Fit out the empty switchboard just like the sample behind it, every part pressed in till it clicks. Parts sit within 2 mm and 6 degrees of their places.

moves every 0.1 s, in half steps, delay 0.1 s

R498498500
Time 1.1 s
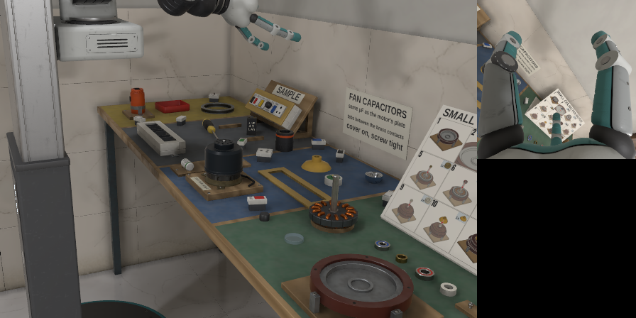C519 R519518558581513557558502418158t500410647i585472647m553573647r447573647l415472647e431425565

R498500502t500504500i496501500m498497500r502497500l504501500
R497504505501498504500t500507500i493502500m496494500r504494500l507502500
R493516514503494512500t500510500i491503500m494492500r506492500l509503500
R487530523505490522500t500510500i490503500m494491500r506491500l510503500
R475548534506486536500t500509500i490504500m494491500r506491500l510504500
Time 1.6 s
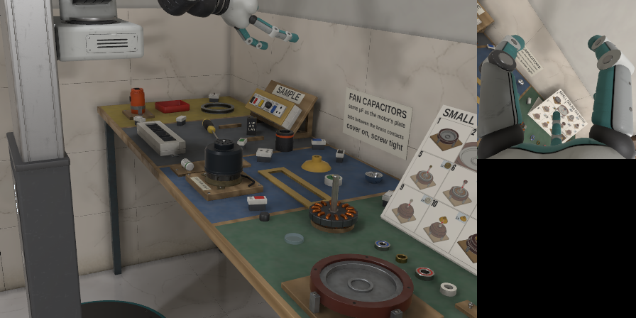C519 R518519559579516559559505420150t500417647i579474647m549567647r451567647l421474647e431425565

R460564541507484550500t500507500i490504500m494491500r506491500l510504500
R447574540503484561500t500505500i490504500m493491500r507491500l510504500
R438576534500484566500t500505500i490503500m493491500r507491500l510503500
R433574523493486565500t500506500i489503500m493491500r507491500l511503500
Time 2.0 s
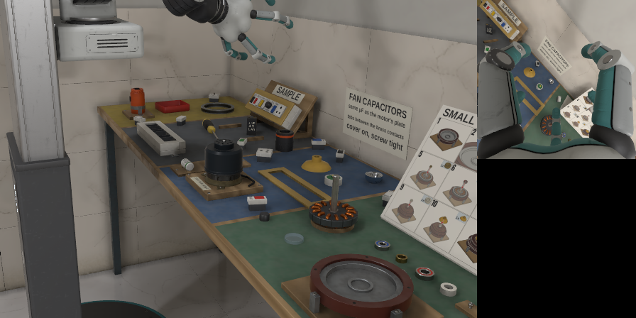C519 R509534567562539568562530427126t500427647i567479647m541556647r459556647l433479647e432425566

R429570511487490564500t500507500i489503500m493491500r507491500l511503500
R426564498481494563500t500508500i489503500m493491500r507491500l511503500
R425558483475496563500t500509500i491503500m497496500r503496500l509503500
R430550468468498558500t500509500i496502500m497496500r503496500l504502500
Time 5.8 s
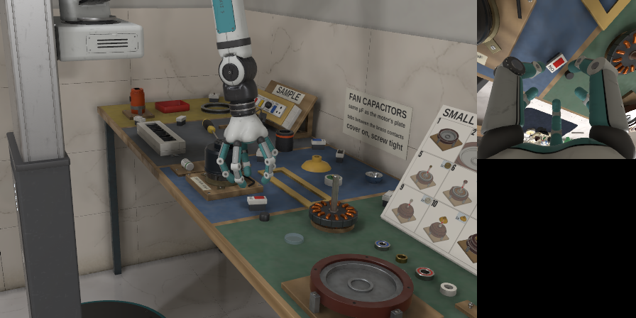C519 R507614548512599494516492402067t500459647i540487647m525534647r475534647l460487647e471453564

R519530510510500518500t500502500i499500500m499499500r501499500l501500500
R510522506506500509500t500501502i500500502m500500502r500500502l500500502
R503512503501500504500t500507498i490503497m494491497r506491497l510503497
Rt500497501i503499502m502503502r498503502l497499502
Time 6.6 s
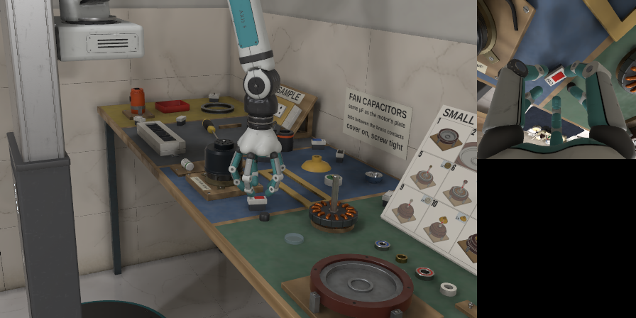C519 R511620550500600500517500401055t500464646i533489646m520528646r479529646l467489646e477463564

R498500500
R498502500
R496508501i501500500
R496514501
R498518500
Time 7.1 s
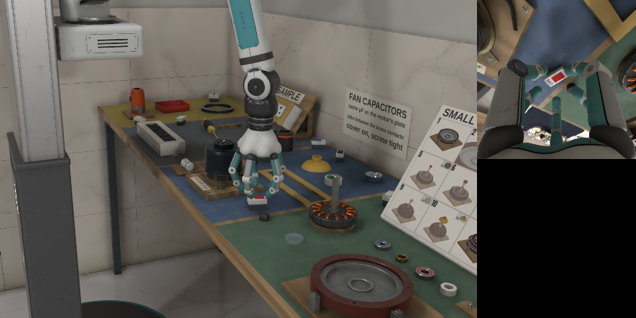C519 R511622550500600500517500401056t500463647i534489647m521529647r479529647l466489647e478464564

R498520500
R498518500
R498516500
R498510500
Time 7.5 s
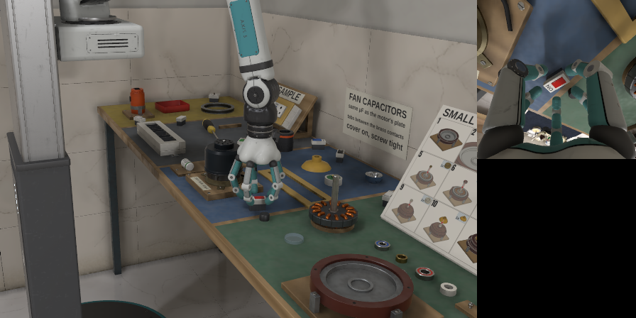C519 R511626550500600500517500401057t500463647i535489647m521529647r479529647l466489647e479467563

R498504500
hold
hold
Rt500502500i498500500m499499500r501499500l502501500
Rt500506500i495501500m497496500r503496500l505502500
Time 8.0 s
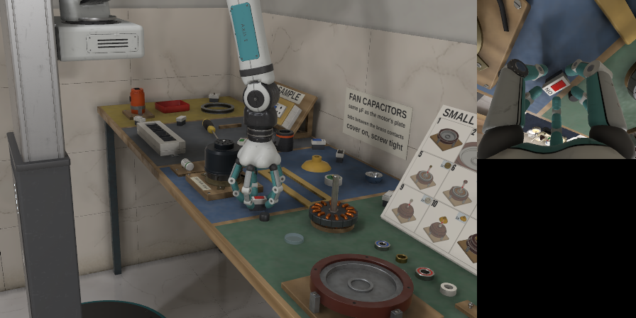C519 R511628550500600500517500401056t500463647i535489647m521529647r479529647l466489647e480469563

hold
Rt500506500i495502500m497496500r503496500l505501500
Rt500506500i495502500m497496500r503496500l505501500
Rt500505500i495502500m497496500r503496500l505501500
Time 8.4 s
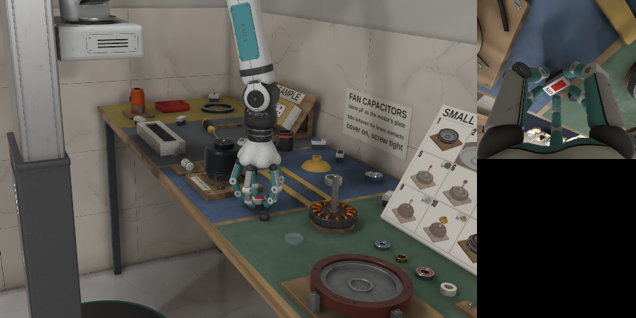C519 R511628550500600500517500401047t500469647i530490647m518526647r481526647l470491647e480469563

Rt500505500i500500499m497496500r503496500l500500499
Rt500505500i500500499m497496500r503496500l500500499
Rt500505500m497496500r503496500
Rt500505500m497496500r503496500
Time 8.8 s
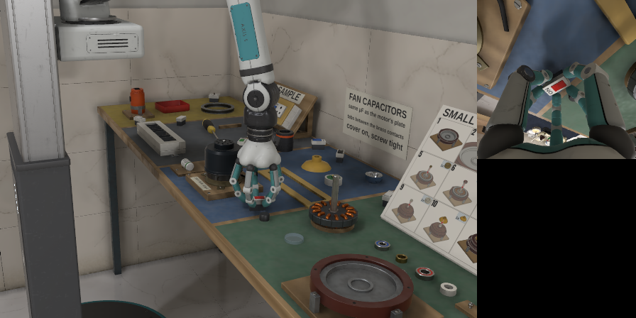C519 R511628550500600500517500401034t500476647i530491647m515521647r485521647l471491647e480469563

Rt500505500m497496500r503495500
Rt500505500m497495500r503495500
Rt500506500m497495500r503495500
Rt500502499i498500500m499498499r502498499l502501500
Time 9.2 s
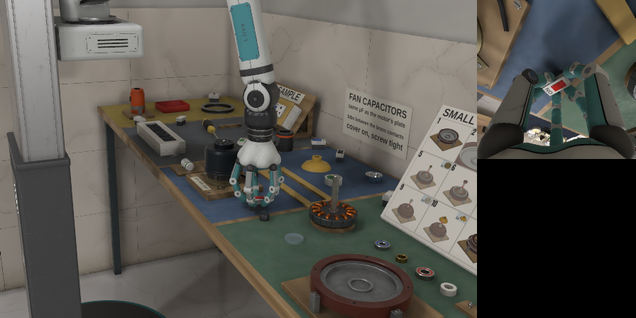C519 R511628550500600500517500401025t500481647i530491647m512517647r488517647l470491647e480469563

Rt500505497i493502498m496494496r504494496l507502498
Rt500508494i488503495m493491493r506491493l512503495
R498496500500498498500t500510495i488504495m493490493r507490493l512503495
R499486504499496494500t500510495
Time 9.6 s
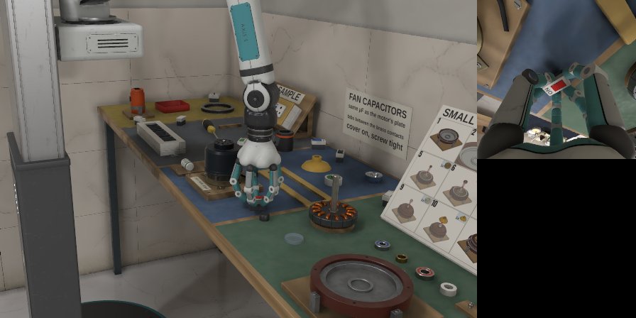C519 R511628550500600500517500401021t500482647i529491646m511516646r489515646l472491646e480469563

R501470512495494487500m495491495r505491495
R505434534491486475500t500509495m496491495
R512400555484474465500
R516388583481462457500
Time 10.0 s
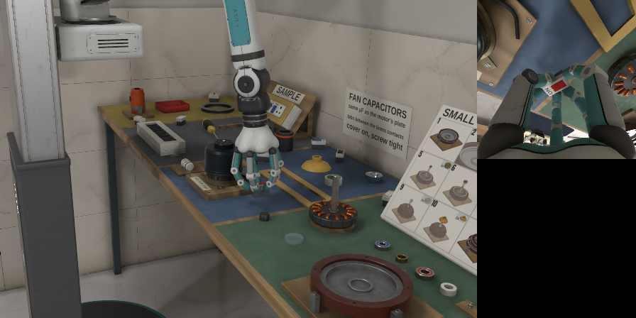C519 R513617555514599495525491404021t500482647i529491646m510516646r490515646l472491646e477461567

R519396606480452453500
R518428621480446455500
R513462626481442461500
R509486627482442473500
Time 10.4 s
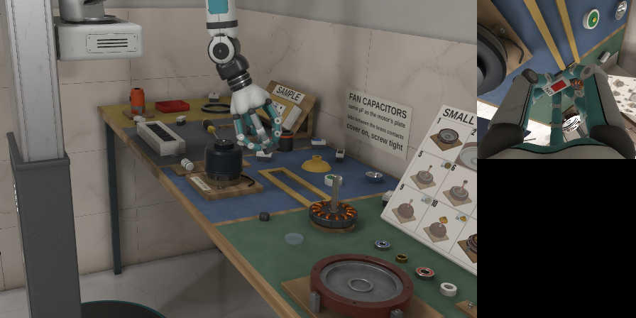C519 R518598578548587492551465421021t500482646i529491646m510516646r490515646l472491646e469444584

R501498627484442483500
R492500626485442489500i488502495m497491495r503490495
R484500626485444495500
R476500624485444497500
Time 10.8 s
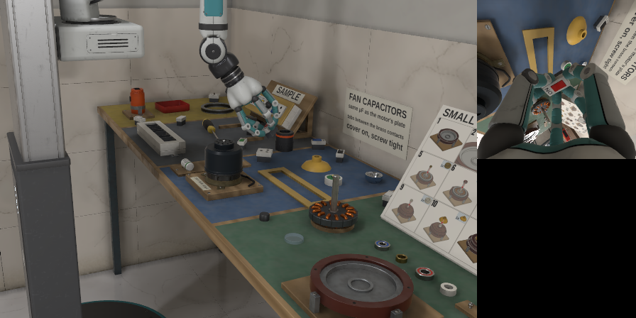C519 R518597607559580505573449455021t500482646i528491646m510515646r489515646l472491646e471445600

R469500623485444497500
R462500619485444495500
R455500616487444495500m498491496l512502495
R446500612487444495500
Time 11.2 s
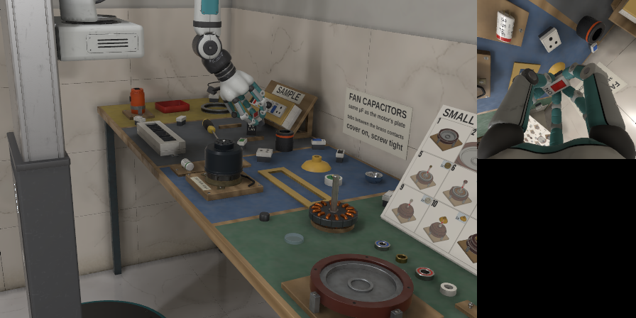C519 R512597631557580518582444490021t500482646i528491646m510515645r489515646l472491646e468445617

R441500607486444493500
R434500602486444493500
R427500600486444493500
R422498594488444490500r502491496
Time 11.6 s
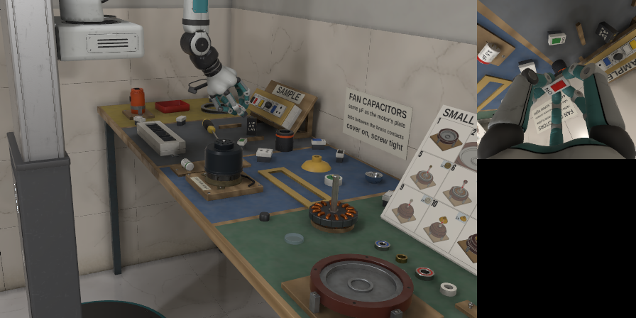C519 R499597656551580532574441531021t500481646i528491646m511515646r489515646l472491646e461445632

R417498588490444490500
R409498581490444490500
R406498577489444488500
R403498570489444488500
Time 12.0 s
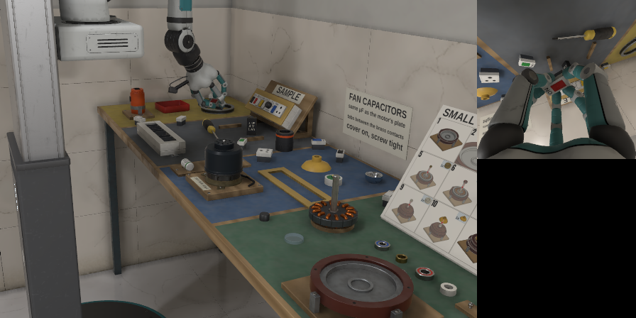C519 R480597677541580543549441564021t500481646i528491646m511515646r489515646l472491646e450445644

R397498565488444490500
R394498558482444494500t500510495m499492497
R393498554475442497500
R389498546464442504500
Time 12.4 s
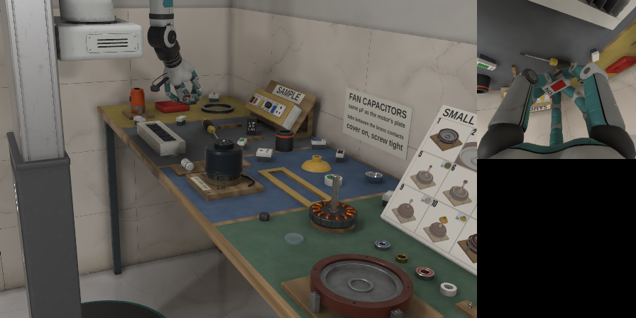C519 R454597694525584548507449586021t500482646i528491646m511515646r489515646l472491646e436444653

R388502540456444505500
R397514532450448507500
R409532524451454509500
R434544514457466507500
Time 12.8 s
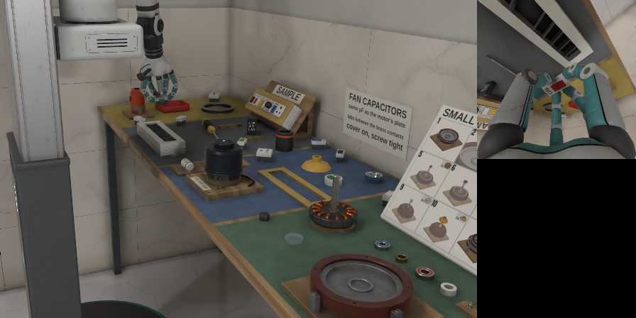C519 R430600702506597523470480593021t500482646i528491646m511515646r489515646l472491646e421441656

R455548508464478506500
R476536503477488505500
R492520500488496503500
hold
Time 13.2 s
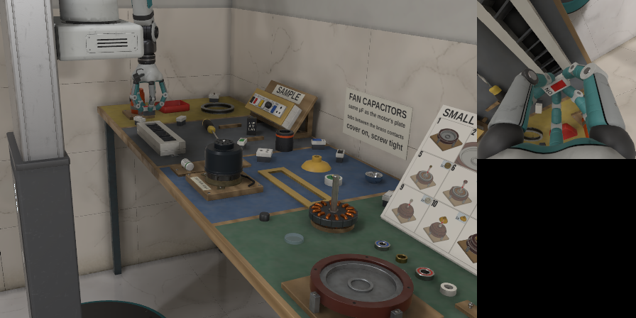C519 R421610703501600500457500590021t500482646i528491646m511515646r489515646l472491646e416451666

Rm499492497r501491497l513502495
hold
hold
hold
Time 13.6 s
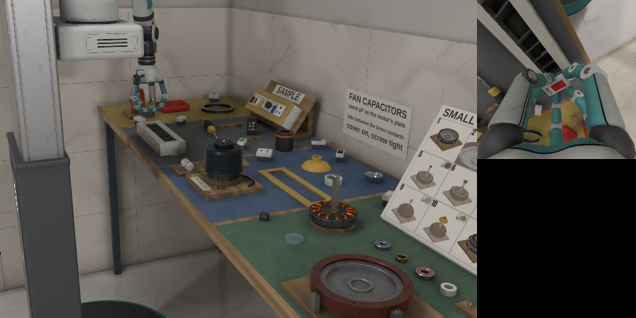C519 R421610703500600500457501590021t500482646i528491646m511515646r489515646l472491646e416452666

hold
R501498496
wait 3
R502498498
R503498497
